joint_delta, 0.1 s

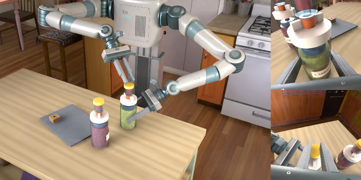R joints 96 16 -97 110 -131 47 61, 623 184 258, 47 65 -59, 81 -58 0, 24. L joints 61 61 -90 114 40 -13 -151, 630 179 64, 57 -67 -47, -76 -65 0, 79. Torso joints 753. Base. Camera 1688 635 887, -80 -31 -51, -38 92 3

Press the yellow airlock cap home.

R494499499499494499500500 L499499500499499498500497 B500500500
